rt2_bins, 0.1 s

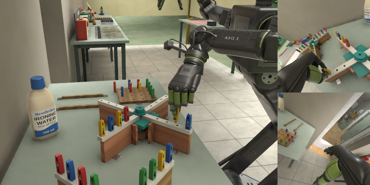R 353 -382 383, 0 0 -100, 100 0 0, 96, tips 15 -12 123, 21 106 124, 4 106 125, -13 107 122, -28 104 102. L 402 393 139, 2 0 -100, -55 -84 -1, 0, tips 17 -37 124, 18 -57 126, 7 -45 62, -10 -43 56, -22 -42 51. Base. Camera 506 1062 464, 1 -93 -38, -100 -1 0

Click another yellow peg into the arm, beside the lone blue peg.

0 128 128 128 128 128 128 0 128 128 128 128 128 128 128 128 128 128 128 128 128 128 128 127 128 128 132 128 129 255 128 128 128 128 128 128 128 128 128 128 128 128 128 128 128 128 128 128
